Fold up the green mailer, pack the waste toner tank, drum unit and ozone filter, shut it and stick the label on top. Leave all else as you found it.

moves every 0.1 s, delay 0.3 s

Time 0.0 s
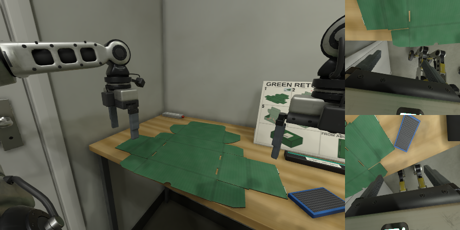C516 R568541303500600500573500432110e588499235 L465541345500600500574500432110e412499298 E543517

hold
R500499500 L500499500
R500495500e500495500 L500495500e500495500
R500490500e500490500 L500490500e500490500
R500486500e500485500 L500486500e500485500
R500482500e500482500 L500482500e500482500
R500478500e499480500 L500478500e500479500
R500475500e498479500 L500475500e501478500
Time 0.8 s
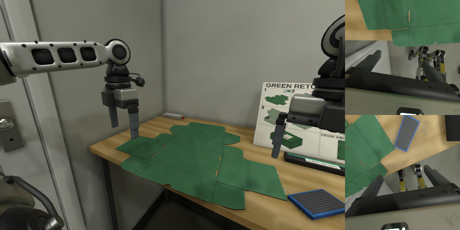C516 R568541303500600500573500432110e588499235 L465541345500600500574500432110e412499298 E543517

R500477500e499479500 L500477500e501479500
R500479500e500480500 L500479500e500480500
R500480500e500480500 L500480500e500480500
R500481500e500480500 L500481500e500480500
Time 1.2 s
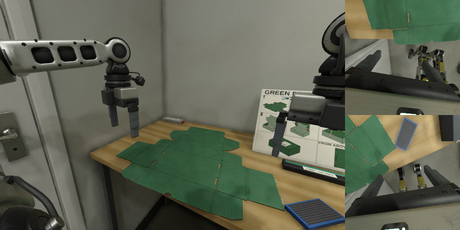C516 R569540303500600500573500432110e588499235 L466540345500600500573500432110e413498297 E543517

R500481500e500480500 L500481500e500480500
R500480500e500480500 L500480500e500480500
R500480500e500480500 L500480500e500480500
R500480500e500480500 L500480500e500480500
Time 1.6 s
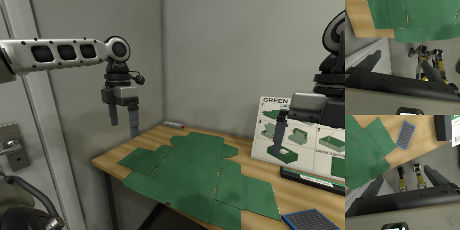C516 R569539303500600500573500432110e587499235 L466540345500600500574500432110e413498297 E543517

R500481500e500481500 L500481500e500481500
R500481500e500481500 L500481500e500481500
R500482500e501481500 L500482500e499481500
R500481500e501480500 L500481500e499480500
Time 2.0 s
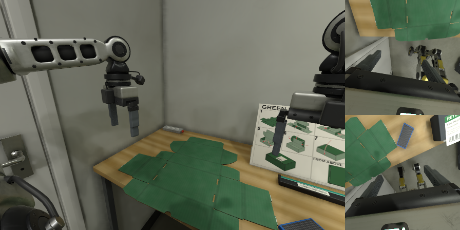C516 R569539303500600500573500432110e587499235 L466540345500600500574500432110e413498297 E543517

R500480500e500480500 L500480500e500480500
R500479500e500480500 L500479500e500480500
R500480500e500480500 L500480500e500480500
R500480500e500480500 L500480500e500480500
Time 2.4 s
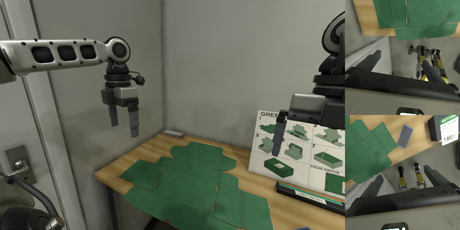C516 R568540303500600500573500432110e588499235 L466540345500600500574500432110e413498297 E543517

R500480500e500480500 L500480500e500480500
R500480500e500480500 L500480500e500480500
R500480500e500480500 L500480500e500480500
R500481500e500480500 L500481500e500480500
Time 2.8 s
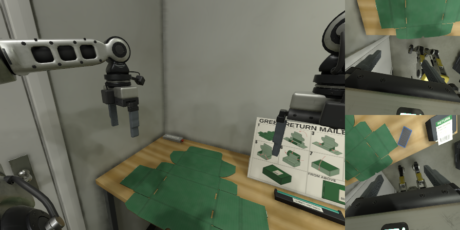C516 R569540303500600500573500432110e588499235 L466540345500600500574500432110e413498297 E543517

R500483500e501481500 L500483500e499481500
R500486500e502482500 L500486500e498482501
R500490500e502487500 L500490500e499487501
R500495500e500494500 L500495500
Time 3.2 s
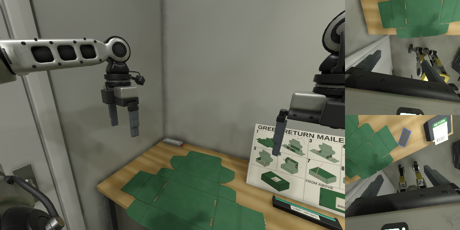C516 R568540303500600500573500432110e588499235 L466540345500600500574500432110e413498297 E543517

hold
hold
hold
hold
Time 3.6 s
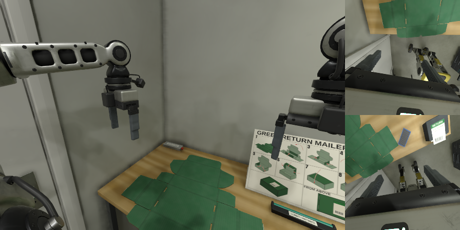C516 R568542303500600500573500432110e588499235 L465542345500600500574500432110e412499298 E543517

hold
L499502501
R500500500 L498506503499499499500
L496512505e495512506
L495519508498498499500e493519510
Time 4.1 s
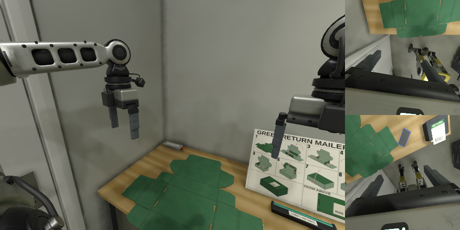C516 R568541303500600500573500432110e588499235 L465541345500600500574500432110e412499298 E543517

L496526509498498498500e493524513
L497533510497498498500e493529515
L500538510497498498500e495533517
L505543509497499498500e498537519
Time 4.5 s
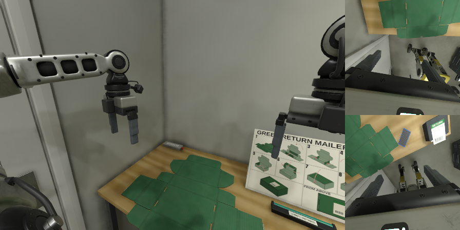C516 R568541303500600500573500432110e588499235 L464548348502600498575497434110e410504300 E543517

L511547507497501499500e501542521
L517549505497503499500e506544522
L524550502497503500500e512543523
L530550499498503501500
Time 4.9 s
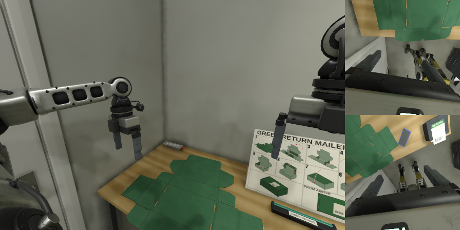C516 R568541303500600500573500432110e588499235 L465566352505600493576491436110e408519307 E543517

L535549496499504501500e521542522
L539545493500505502500e525537520
L543539490502506502500
L544533488504507501500
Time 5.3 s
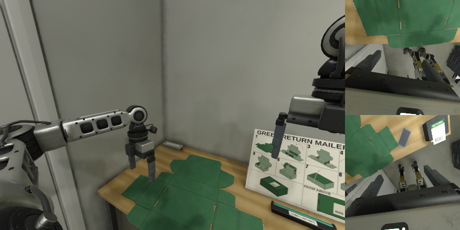C516 R568541303500600500573500432110e588499235 L476589352505599488573489432110e413538318 E543517

L542527487504507501500e530524513
L539521487504507500500e531516512
L536516488505507500500e528514509
L530512489505506500500e524511507
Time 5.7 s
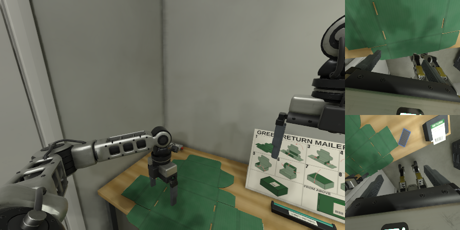C516 R568541303500600500573500432110e588499235 L495606348501600491566493425110e426555326 E543517

L524508491504505499500
L517505493502504499500
L509503496501502500500
L503501499
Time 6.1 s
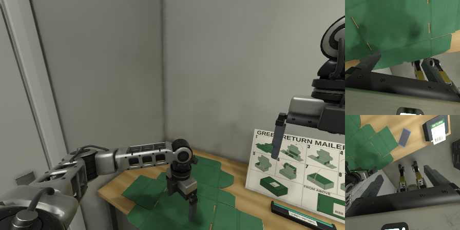C516 R568541303500600500573500432110e588499235 L510612343500600498558499419110e439561331 E543517

hold
hold
hold
R498501501501501501500
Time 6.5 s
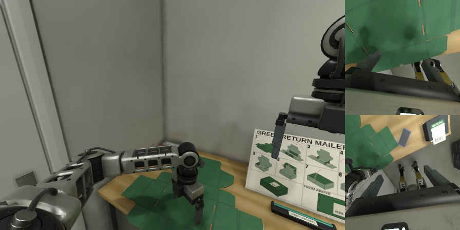C516 R568541303500600500573500432110e588499235 L514613342500600500556500417110e443563332 E543517

R494503503501503504500
R490505505502504506500
R486506506503506509500
R482506507504508512500e506504498
R478507509504511514500e506505498
R474506510503513517500e508508499
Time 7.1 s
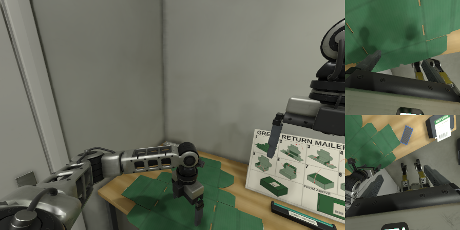C516 R566543304495600502571505429110e589500235 L514613342500600500556500417110e443563331 E543517

R470504511503515521500e510510499
R468501512502518524500e511512498
R467497512499520526500e510513498
R466492512497522529500e511514498
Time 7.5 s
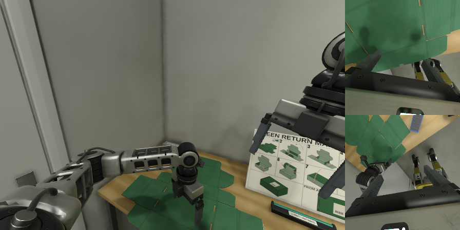C516 R556545308474596509555523420110e592503235 L514613342500600500556500417110e443563331 E543517

R467487513494525533500e513516496
R471482514491527536500e514517496
R475478515487527539500e513519497
R482475516483528541500
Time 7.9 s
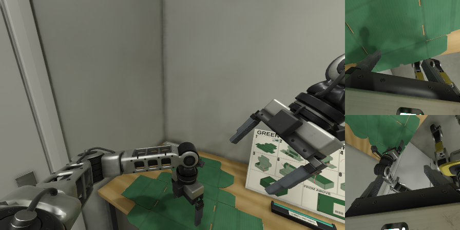C516 R541544313444580521516536408110e596508234 L514613342500600500556500417110e443563331 E543517

R490474517479528543500
R500473518476528546500
R510476519473527548500
R519482520470526550500
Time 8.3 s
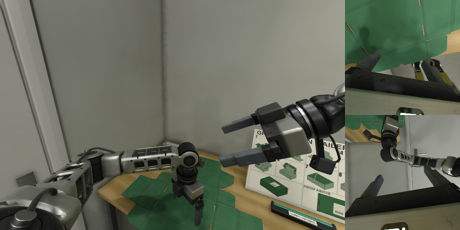C516 R530535320419545539461508408110e602516232 L514613342500600500556500417110e443563331 E543517

R528490520468526552500
R536500519467525553500
R541511516466524553500
R543523511466524553500
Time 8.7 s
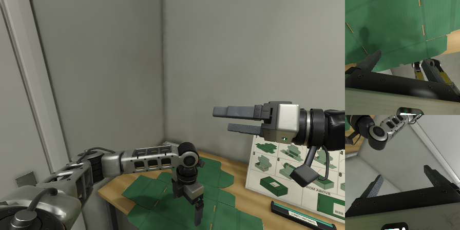C516 R533525328422507563448437442110e607525229 L514613342500600500556500417110e443563331 E543517

R544535506466524553500e508525488
R543545499466525552500e507520487
R539553491467526550500e505520488
R533561483467526548500e504520488
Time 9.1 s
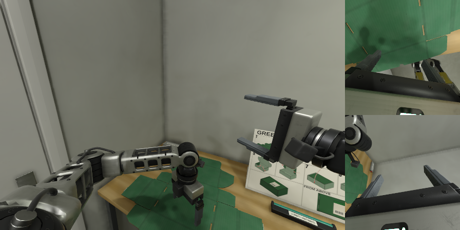C516 R551529335453496588508400500110e612536224 L514613342500600500556500417110e443563331 E543517

R527564475468527544500e504517487
R521565466469528540500e503518487
R515563459470528537500e502517487
R509561453470528533500e503515485
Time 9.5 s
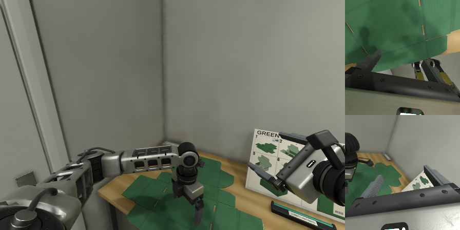C516 R568552332485522596580445525110e615546218 L514613342500600500556500417110e443563331 E543517

R504555448471527528500
R501549445472526523500
R499542444473525519500
R496535444474523515500
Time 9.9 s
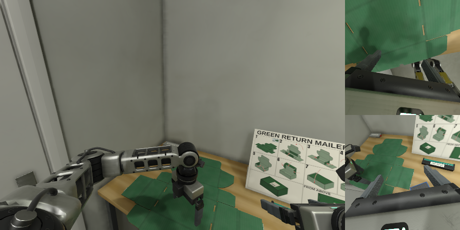C516 R575581314500561579600506496110e616554211 L514613342500600500556500417110e443563331 E543517

R495528446476521512500e499510491
R495522450478519509500e499511491
R496516454480516506500e499508493
R497511459482514504500e499506494
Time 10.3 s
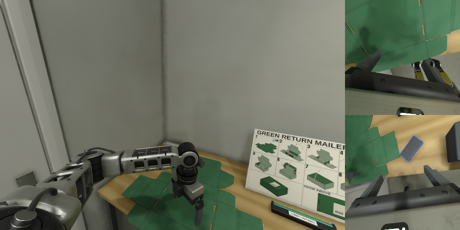C516 R575600289501588547585524452110e617558205 L514613342500600500556500417110e443563331 E543517

R497508464485512502500e499505495
R498506471488509501500e499504496
R498504477490507501500
R499502483492505501500
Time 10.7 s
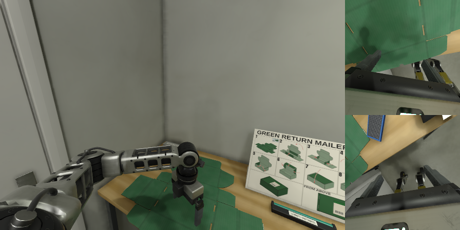C516 R573608267500599517566513426110e616563201 L514613342500600500556500417110e443563331 E543517

R500501490495503500500
R500501496
hold
R500500500
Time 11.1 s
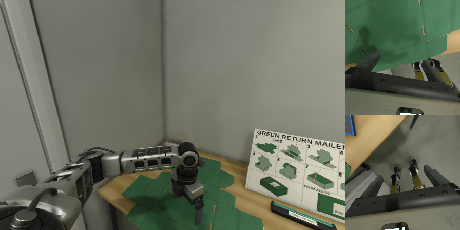C516 R572609256500600502557501418110e616564199 L514613342500600500556500417110e443563331 E543517

hold
hold
B500500506
B500500520
L499500500 B500500537
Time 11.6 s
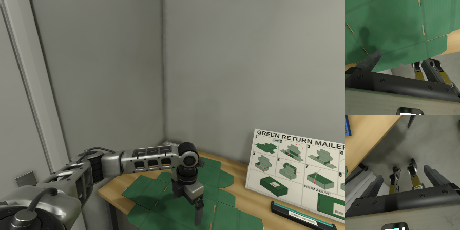C516 R572610255500600500556500417110e616564199 L514613342500600500556500417110e443563331 E543517

R499500501 B500500551
B500500558
L499500500 B500500556
B500500546
